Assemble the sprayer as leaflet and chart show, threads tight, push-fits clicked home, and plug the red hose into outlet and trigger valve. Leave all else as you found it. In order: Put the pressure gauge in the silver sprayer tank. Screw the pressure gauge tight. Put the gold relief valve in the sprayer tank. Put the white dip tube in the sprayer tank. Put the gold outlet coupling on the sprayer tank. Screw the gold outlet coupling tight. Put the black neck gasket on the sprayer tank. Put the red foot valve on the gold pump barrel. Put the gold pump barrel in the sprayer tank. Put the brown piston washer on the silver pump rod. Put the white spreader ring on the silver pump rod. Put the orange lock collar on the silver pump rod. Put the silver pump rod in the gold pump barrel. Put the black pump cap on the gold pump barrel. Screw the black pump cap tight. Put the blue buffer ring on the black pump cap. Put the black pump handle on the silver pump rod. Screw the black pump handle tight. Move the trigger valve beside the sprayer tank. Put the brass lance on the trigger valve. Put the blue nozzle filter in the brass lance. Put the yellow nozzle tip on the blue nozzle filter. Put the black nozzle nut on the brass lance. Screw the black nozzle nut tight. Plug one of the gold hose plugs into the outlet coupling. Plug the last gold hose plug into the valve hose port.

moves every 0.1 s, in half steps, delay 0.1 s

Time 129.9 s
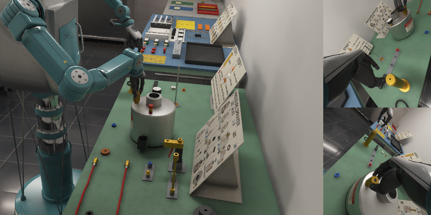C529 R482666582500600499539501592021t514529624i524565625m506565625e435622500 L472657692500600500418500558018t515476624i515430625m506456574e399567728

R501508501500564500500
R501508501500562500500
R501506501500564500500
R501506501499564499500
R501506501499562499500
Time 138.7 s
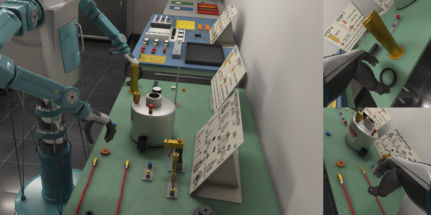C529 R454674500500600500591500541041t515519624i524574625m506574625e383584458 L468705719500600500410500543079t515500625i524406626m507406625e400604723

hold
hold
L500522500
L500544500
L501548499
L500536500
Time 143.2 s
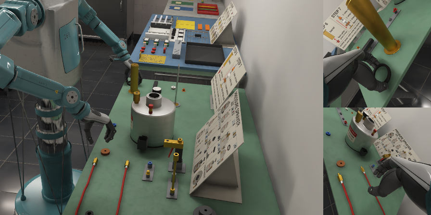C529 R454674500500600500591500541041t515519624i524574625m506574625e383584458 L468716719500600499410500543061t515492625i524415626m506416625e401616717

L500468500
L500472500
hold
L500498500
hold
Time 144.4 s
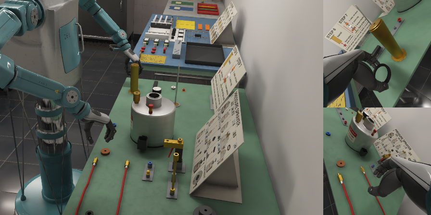C529 R454674500500600500591500541041t515519624i524574625m506574625e383584458 L468698719500600500410500543061t515492625i524415626m506416626e399597726

L501454501
L501454499e497458509
L501452496e483470506
L500450497e458494501
L500448500e445508497
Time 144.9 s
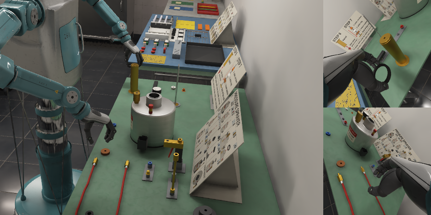C529 R454674500500600500591500541041t515519624i524574625m506574625e383584458 L468685719500600500410500543061t515492625i524415626m506416626e398586728

L500448503e452512496
L502440489e456510494
L505432472e457512493
L511446444e477510495
L520470417e498522496
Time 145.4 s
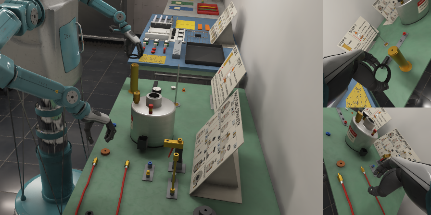C529 R454674500500600500591500541041t515519624i524574625m506574625e383584458 L469669716500600500410500543061t515492625i524415626m506416626e384588727

L525486400e517528497
L526492393e528532496
L525492392e544520500
L525492392e564498505
L523494409e569484505
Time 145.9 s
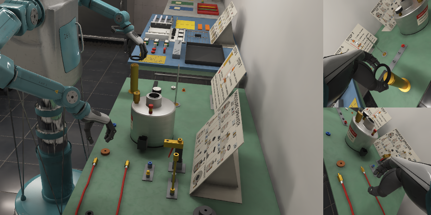C529 R454674500500600500591500541041t515519624i524574625m506574625e383584458 L475664690500600500410500543061t515492625i524415626m506416626e390594726

L518496432e561482502
L511498444499500499500e548492498
L510498449e532520492
L519496436
L528496414
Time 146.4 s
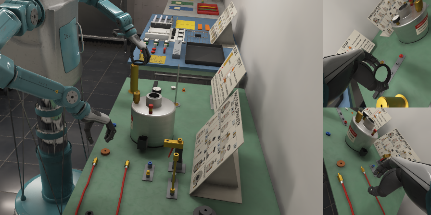C529 R454674500500600500591500541041t515519624i524574625m506574625e383584458 L479663671500600501410500543061t515492625i524415626m506416626e404593726

L532492396
L529490390
L525490389
L519492389
L519492389501500499500
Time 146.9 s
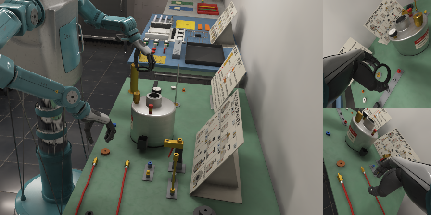C529 R454674500500600500591500541041t515519624i524574625m506574625e383584458 L487662645500600500410500543061t515492625i524415626m506416626e417622709

L522492392
L525494392
L525494392
L525492392499500499500
L525492392
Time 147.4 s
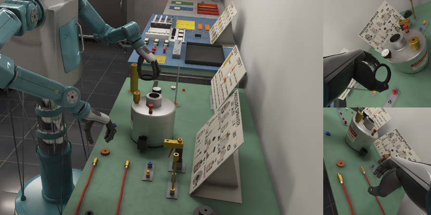C529 R454674500500600500591500541041t515519624i524574625m506574625e383584458 L493660615500600501410500543061t515492625i524415626m506416626e433635683

L525494392
L525494392
L524500399
L521508410
L514512439500500497500
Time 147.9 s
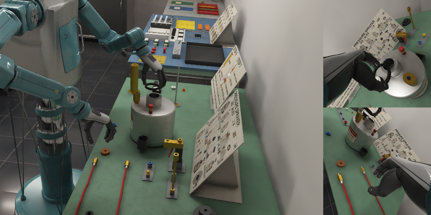C529 R454674500500600500591500541041t515519624i524574625m506574625e383584458 L500658587501600501410500543061t515492625i524415626m506416626e444635657

L505506474
L500502497
hold
hold
L500506500t501490500i499504500m500506499
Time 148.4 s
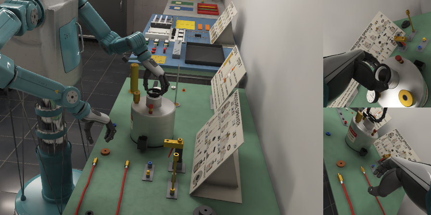C529 R454674500500600500591500541041t515519624i524574625m506574625e383584458 L502660579502600501410501543061t515492625i524415626m506416626e445634650

L501516501503500500500
L501518501
hold
hold
hold
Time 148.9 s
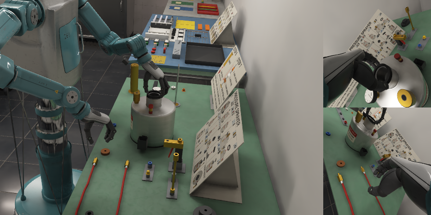C529 R454674500500600500591500541041t515519624i524574625m506574625e383584458 L502663579502600502410501543061t516492625i524415626m506416626e445634650

hold
L500504500
L500508500
hold
L500502500
hold
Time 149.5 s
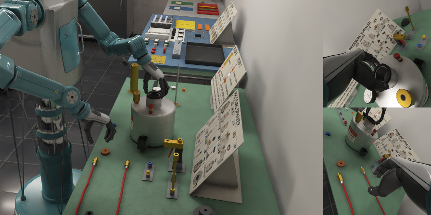C529 R454674500500600500591500541041t515519624i524574625m506574625e383584458 L502664579502600502410501543061t516492625i524415626m506416626e444634650

hold
Lt500495500i500502500m500503499
Lt501500500i500501500m500501500
Lt500501500i500499500m500499500
Lt500501500i500498500m500498500
Lt500502500i500497500m500497500
Lt500503500i500497500m500497500
Lt500505500i500495500m500493500
hold
Lt499502500i500497500m500496500
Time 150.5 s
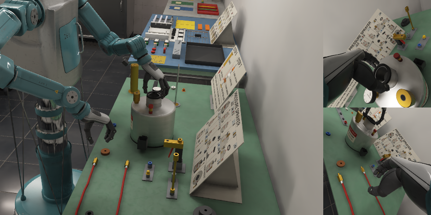C529 R454674500500600500591500541041t515519624i524574625m506574625e383584458 L502664579502600502410501543070t516497625i524411626m506411626e444634650

hold
L500488500
L500464500
L500460500
L500478500
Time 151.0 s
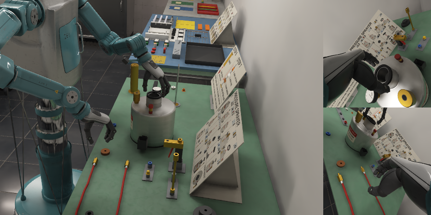C529 R454674500500600500591500541041t515519624i524574625m506574625e383584458 L502660579502600502410501543076t515499625i524408626m506408626e445634650

hold
hold
hold
L500476500
L500456500e520482497
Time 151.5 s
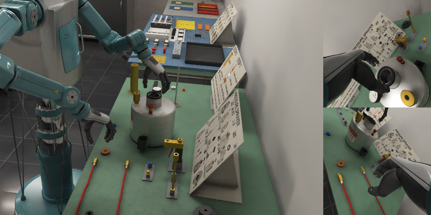C529 R454674500500600500591500541041t515519624i524574625m506574625e383584458 L502657579502600503410501543076t515499625i524408626m506408626e446633649

L500466500
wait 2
L500500500
hold
Lt500502500i499497500m500506499
Lt500506500i496493500m499523491
Lt500510499i493489499m499544470
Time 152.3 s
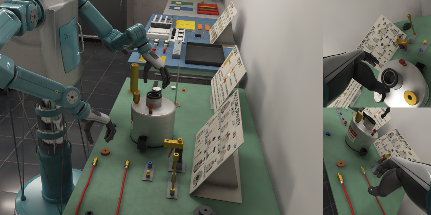C529 R454674500500600500591500541041t515519624i524574625m506574625e383584458 L502651579502600502410501543076t515499625i524407626m506409625e449631649

Lt500511498i493490498m500540455
hold
hold
Lm500502493
Lm500500495
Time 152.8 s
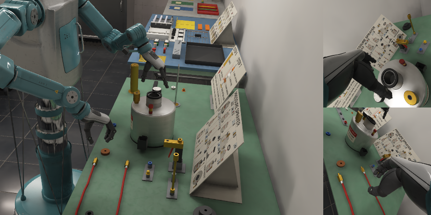C529 R454674500500600500591500541041t515519624i524574625m506574625e383584458 L502651579502600502410501543070t515511623i516396624m506456579e449631649

Lm500500496
hold
hold
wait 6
L500502508t500498501i499502501
L496512545t500488502i499507501
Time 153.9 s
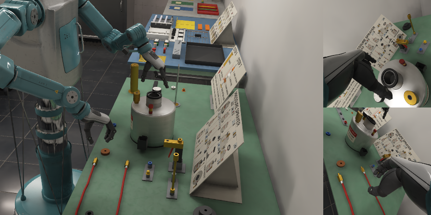C529 R454674500500600500591500541041t515519624i524574625m506574625e383584458 L502651579502600502410501543071t515512623i516396624m506456574e449631649

L493524587499500499500t500483502i500512501
L492530608i500513500
L492530611497500500500t500491500i500511500
L491530609497500500500t500491499i500511500
L491532609497500500500t500490499i500512500
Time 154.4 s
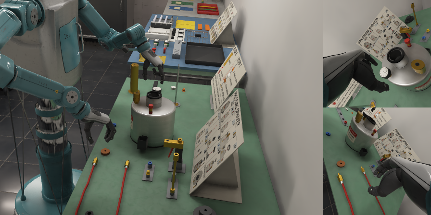C529 R454674500500600500591500541041t515519624i524574625m506574625e383584458 L500658603503600501410502543044t515494625i515413625m506456574e441635668

L491532609499500499500t500490500i500511500
L492532608499500499500t500490500i500512500
L494540594499500499500t500491500i500505500
L495550575t500491500i500506500
L496566545t500498500i500506499
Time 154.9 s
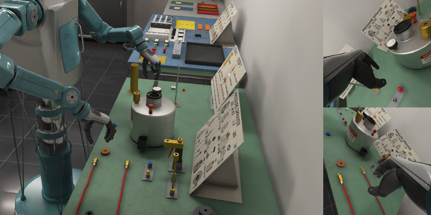C529 R454674500500600500591500541041t515519624i524574625m506574625e383584458 L498667630504600499410504543022t515479624i515428626m506457574e426633693

L498580520499500499500t501489497i502517496m500500498
L499590504t500498500i500501500m500500501
L499592501500500500500t501491498i501506498m500500499
L500594500t500503501i499493502m500500501
L500586500i499495501
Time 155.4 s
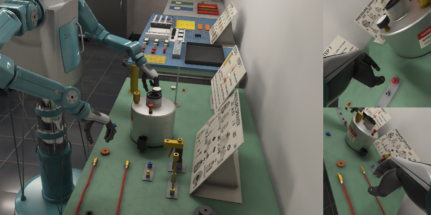C529 R454674500500600500591500541041t515519624i524574625m506574625e383584458 L497690634504600498410504543008t516470623i516438624m506457573e419636694

L499554499
hold
L500500500
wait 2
L500500500
L500504500
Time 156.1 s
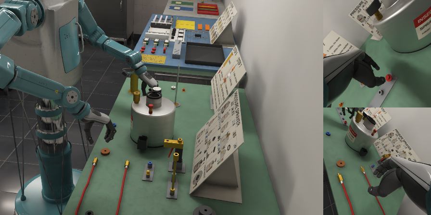C529 R454674500500600500591500541041t515519624i524574625m506574625e383584458 L497699634504600498410505543015t515474624i515432625m506457574e417638690

L500526500
L500546500
L500550500
L500540500
L500524500
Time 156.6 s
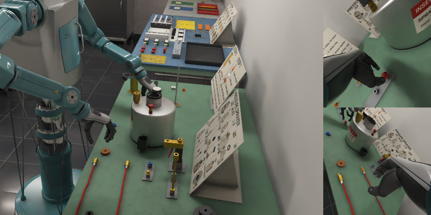C529 R454674500500600500591500541041t515519624i524574625m506574625e383584458 L497707634504600498410505543015t515474624i515432625m506457574e417640687

hold
hold
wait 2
Lt500497500i500502500
Lt500495500i500505500
hold
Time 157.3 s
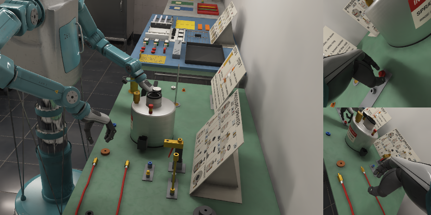C529 R454674500500600500591500541041t515519624i524574625m506574625e383584458 L497710634504600498410505543014t515473624i515433625m506457574e417641686

Lt500496500i500505500
Lt500497500i500505500
Lt499497500i500505500
Lt500497500i501505500
Lt500496500i501505500
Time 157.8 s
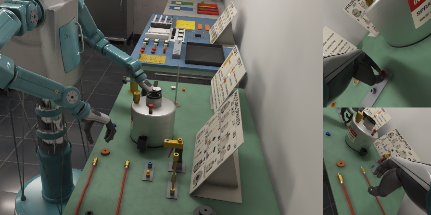C529 R454674500500600500591500541041t515519624i524574625m506574625e383584458 L497710634504600498410505543004t515468624i516440626m506457574e417641686

Lt500499500i500502499
Lt501496499i501506498m500500498
Lt501494498i501506497m500500497
Lt501492498i501507498m500500497
Lm500500497
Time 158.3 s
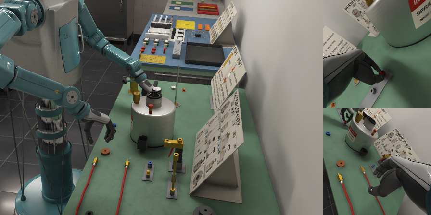C529 R454674500500600500591500541041t515519624i524574625m506574625e383584458 L497710634504600498410505543003t515467624i516442625m506456572e417641686

Lm500500497
Lm500500497
L500498500
L500484500m500500497e505492510
L500472500e505490515
